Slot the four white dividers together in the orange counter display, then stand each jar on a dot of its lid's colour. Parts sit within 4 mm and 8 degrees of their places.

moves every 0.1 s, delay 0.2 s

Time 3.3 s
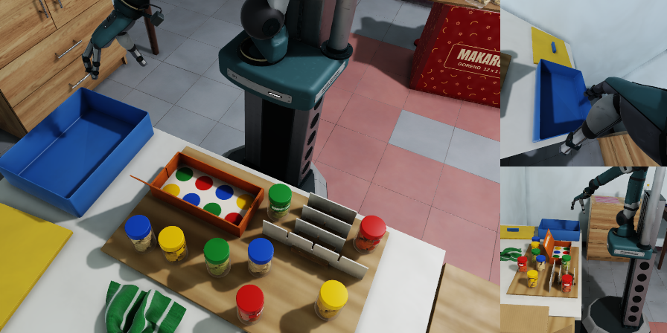C552 R421654444500600499407500463096t515488623i521606624m504606625e519559488

hold
B498500503
B494500510
B488500521
B482499532
B476499541
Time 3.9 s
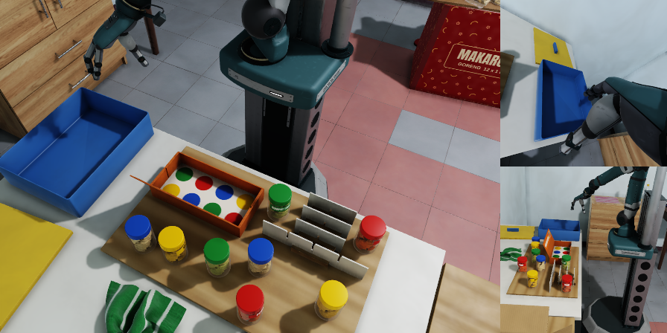C552 R423654444500600499408500461096t515488623i521606624m504606625e519559489

R501500500 B471499548
B467498556
B464498565
B460497569
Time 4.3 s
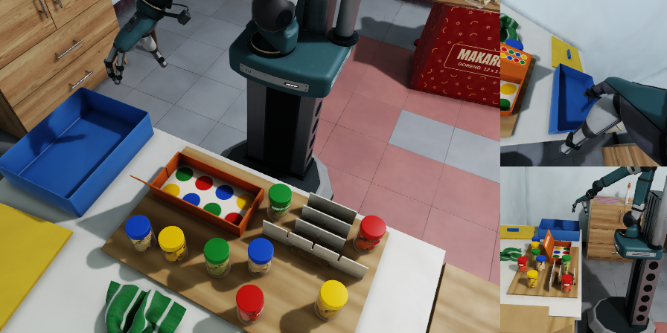C552 R435654442501600499413500451096t515488623i521606624m504606625e525559498

R500499500 B457497573
B455497575
B455497576
B455497578
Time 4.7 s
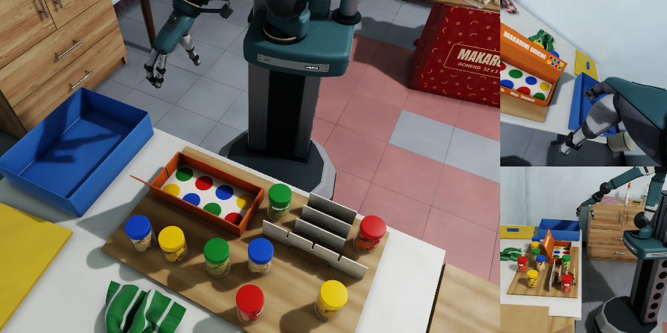C552 R460653441501600499427500432096t515488623i521606624m504606625e533559515

B455496577
B457497575
B459497569
B462497564
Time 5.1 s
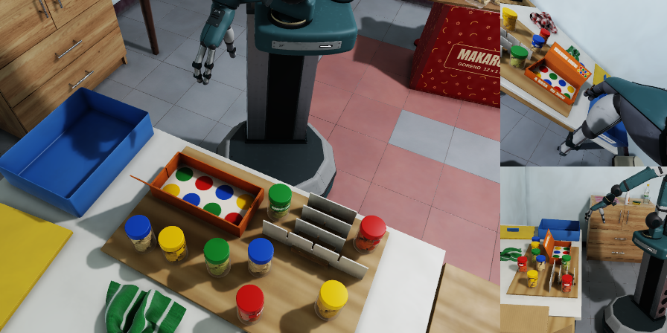C552 R484653447501600500446500416096t515488623i521606624m504606625e538559536

B466498558
B470498550
B475498543
B480499533
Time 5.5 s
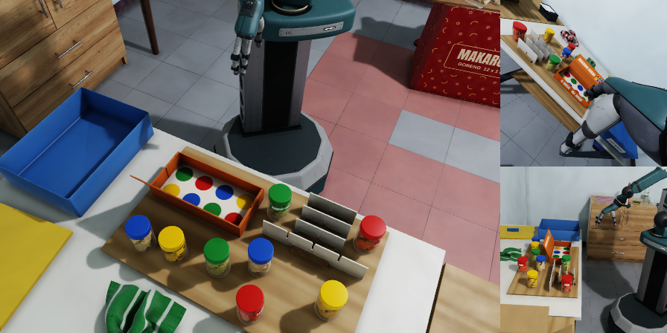C552 R502653456501600500463500407096t515488623i521606624m504606625e537559555

R500501499 B486499523
B492499515
R499500499 B499499507
B509499507
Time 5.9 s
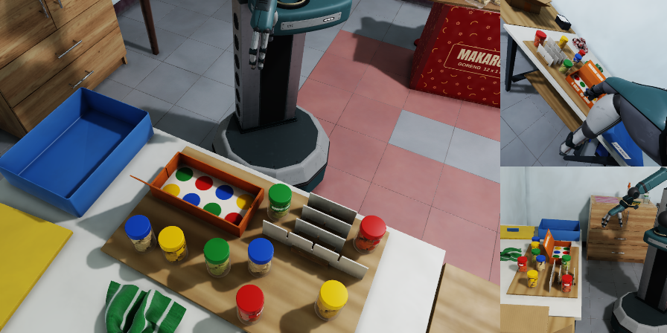C552 R510654461501600500472500404096t515488623i521606624m504606625e536559564

B521499514
B534500525
R501501499 B545501534
R501501499 B553502538
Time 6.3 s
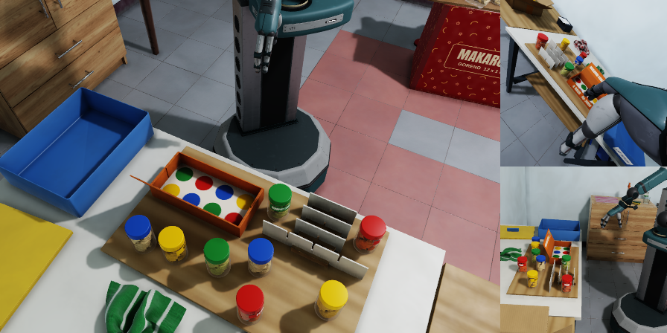C552 R512653457501600500472500404096t515488623i521606624m504606625e537559561

B559502539
B561502540
B560502539
B556503537
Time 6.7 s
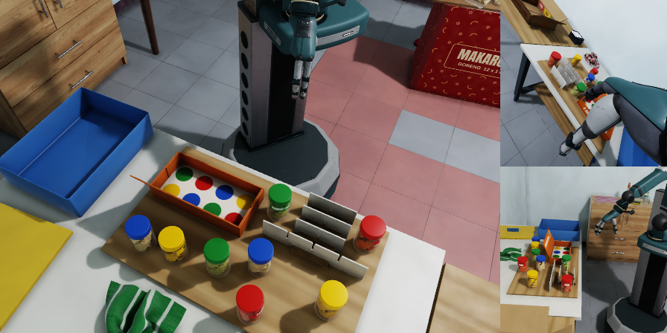C552 R531654435501600500482500402096t515488623i521606624m504606625e545559541

B550502533
B541502525
B529501518
B516501510
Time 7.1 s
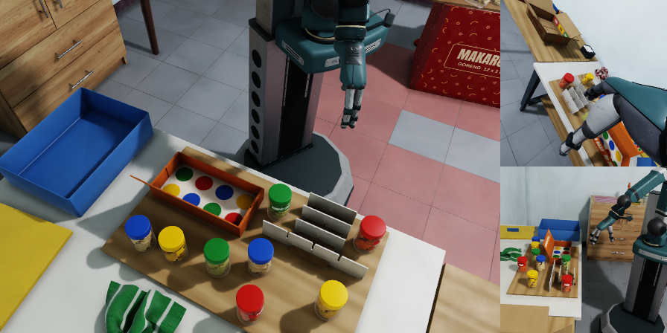C552 R556654410501600500494500400096t515488623i521606624m504606625e557559519

R499499502
hold
hold
hold
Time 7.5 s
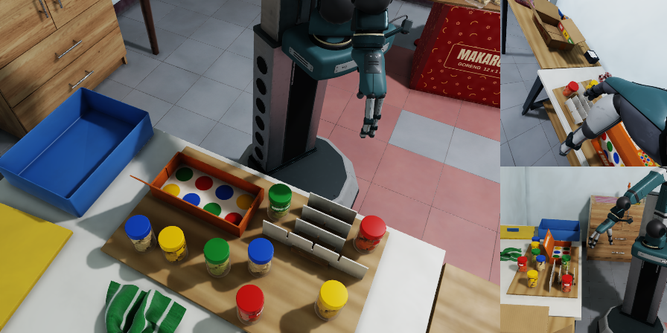C552 R563654406501600500497500400096t515488623i521606624m504606625e561559513

hold
hold
R496505493500502499500t500504501i500496501m500495500
R491510485499504499500t500512501i500488501m500488500
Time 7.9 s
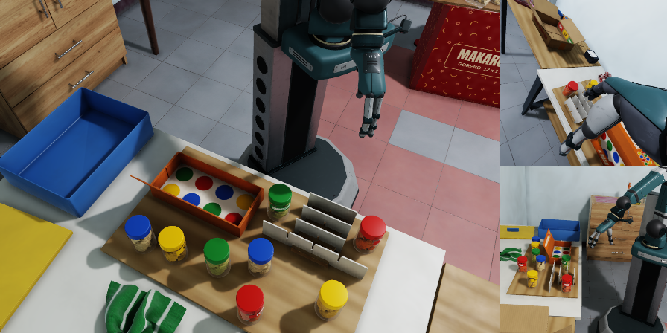C552 R562654406501600500497500400096t515488623i521606624m504606625e561559513

R485516476499507498500i500486501m500488500
R481521470498509497500t500512500i500489500m500488500
R478524465497509497500t500512500i500489500m500488500
R477525463497509497500t500513500i500489500m500488500
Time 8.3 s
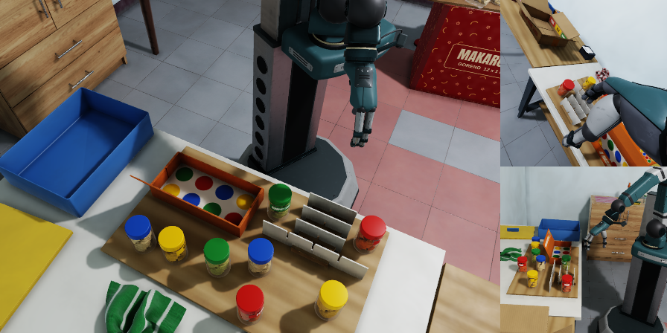C552 R559658400503600499490500400082t515498624i521594626m504596625e561559504

R476525463497509497500t500513500i500489500m500488500
R476526463497509497500t500511500i500489500m500488500
R476526463497509497500t500510500i500488500m500488500
R476525463497508497500t500509500i500487500m500488500
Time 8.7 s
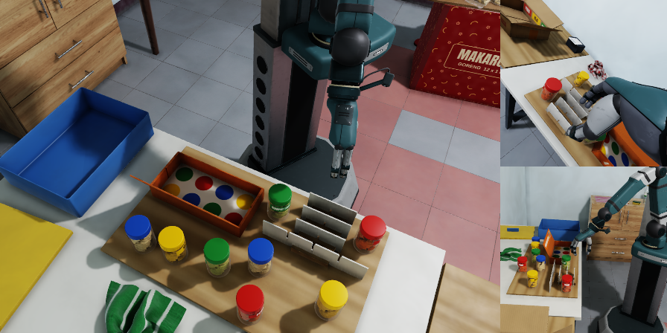C552 R548670382508600495475497403049t515515624i521579626m504579625e558561483

R476525463496508497500t500509500i500488500m500488500
R476525464496508497500t500510500i500493500m500495500
R477524466497507497500t500500499
R479522468497506498500t501508498i500493498m500496499
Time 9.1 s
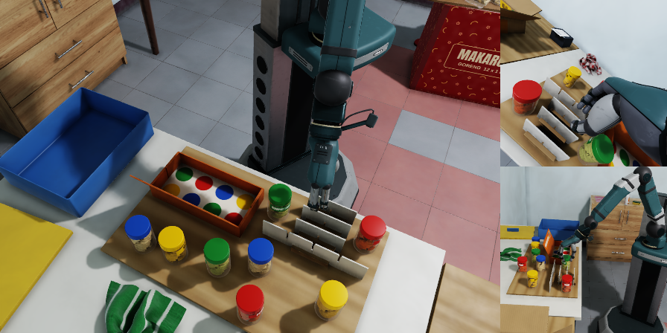C552 R538681365512599490462495407023t515526625i521563626m504564626e553569463

R484517475497505498500t500503500i500499500m500497500
R489511483498504499500t501509498i500494498m500497499
R494505492t502519493i499489495m500494497
R497501498499501500500t499499501i500503500m500501500
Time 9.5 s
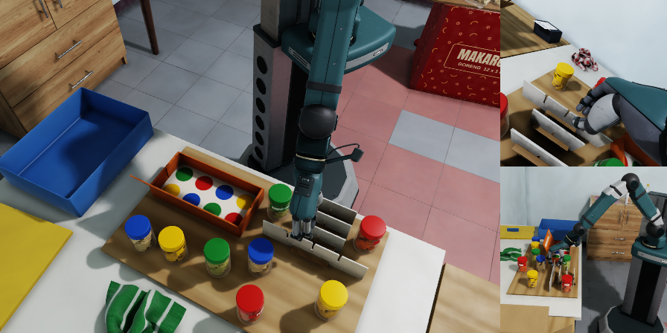C552 R531690353514598485455493411013t516532624i521559625m504561625e548578449

Rm500502501
hold
R500501500
R500507500
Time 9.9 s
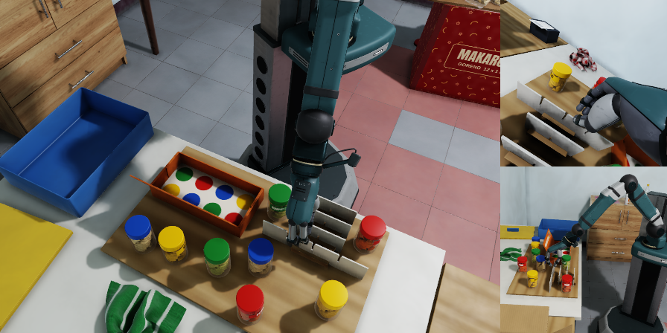C552 R529691351515598484454493412009t515536623i521559624m504560625e547580447

R501513500
R501516500
R500515500t500506500i500497500m500496500
R500511500
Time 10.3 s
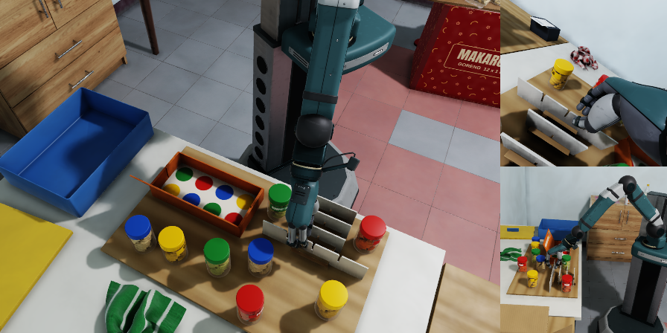C552 R530695351515598484454493412014t515532624i521561625m504561625e547581446

R500505500t500506500i500496500m500495500
R500502500t500505500i500496500m500495500
Rt500505500i500496500m500495500
Rt500503500i500496500m500495500
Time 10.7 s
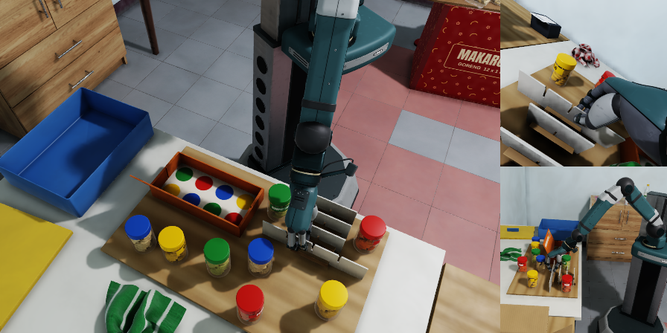C552 R530699351515598484454493412003t515539625i521558625m504556625e546584443

Rt500501499i500496500m500501499
Rt501505498i500499499m500499499
Rt501510496i500497498m500497498
R500498500t501513496i499496498m500496499
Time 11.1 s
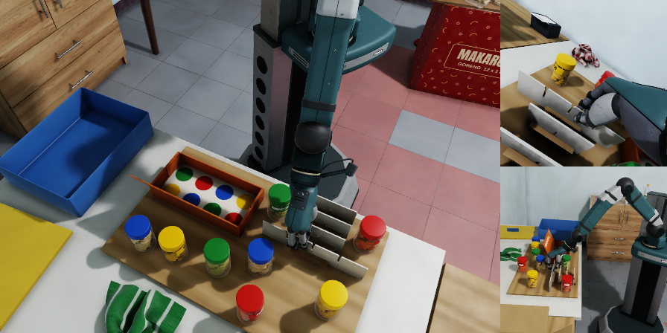C552 R530699351515598484454493412000t515539625i521554626m504554625e546584443

R500490500t501510497
R500479501t501507498i500496499
R498467502t501506498i500497499m500497499
R495459504500501500500
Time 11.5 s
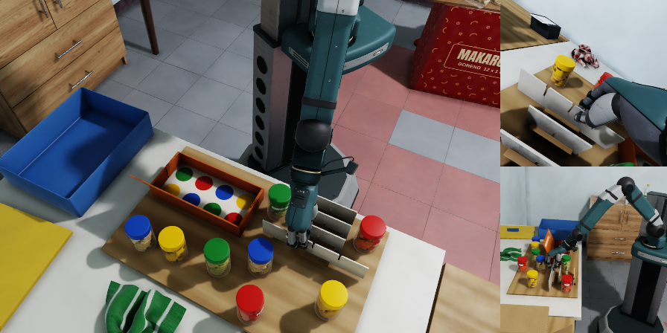C552 R530697351515598484454493412000t515541624i521555625m504555626e546583444

R489456510500502500500t500505499
R481457518500504500500
R471467526500507500500
R464480532501509500500
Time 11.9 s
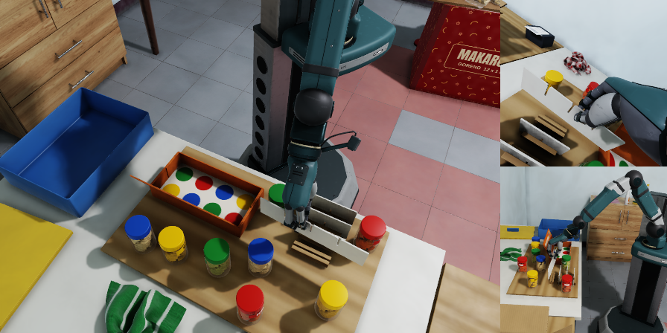C552 R526678355514598483451492413000t515540625i521555625m504554626e548575454

R461490534501509500500t500505498
R459497536500510500500i500498499
R458500537500511500500
R458500536500511500500
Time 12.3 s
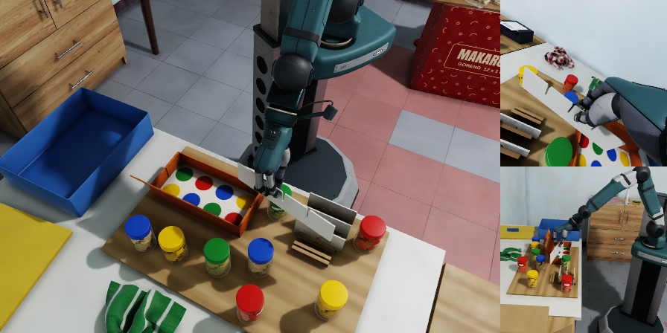C552 R511670369512598482440492420000t515540625i521555625m504554626e546568466

R457500536501511500500
R457500537501511500500i500497499
R458500538500511501500
R458500538500511501500
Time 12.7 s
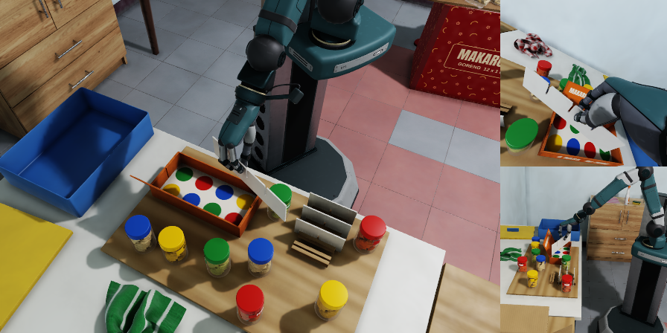C552 R495670382509598480429493430000t515541625i521556625m504554626e544565474

R457501538501512500500
R457500537501512500500
R457500537500512501500
R457500538500512501500
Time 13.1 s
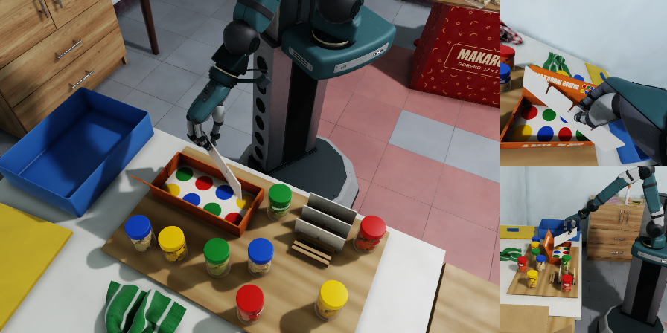C552 R475670400505598479417493445000t515541625i521556625m504554626e541564479

R459500537501511500500
R462500534501510500500
R470500527500508501500
R479500520500505501500
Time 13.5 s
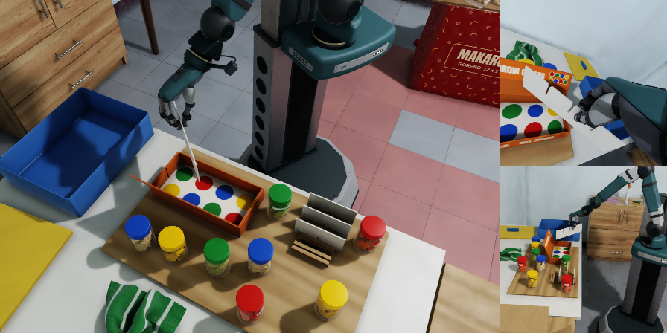C552 R460670414502598478409493459000t515541625i521556625m504554626e536565483

R488500511500503500500
R495500504500501500500
hold
R500500501
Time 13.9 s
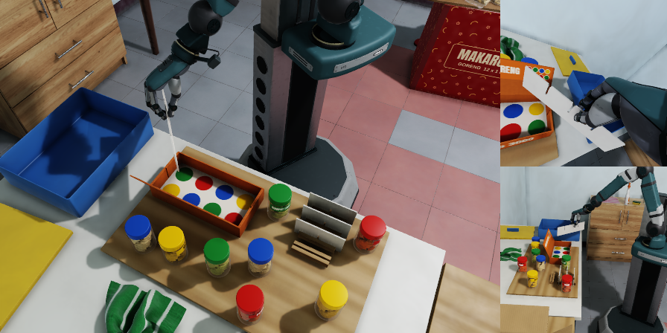C552 R450670423500598478406493467000t515541625i521556625m504554626e533565484

hold
hold
B498500503
B493500511
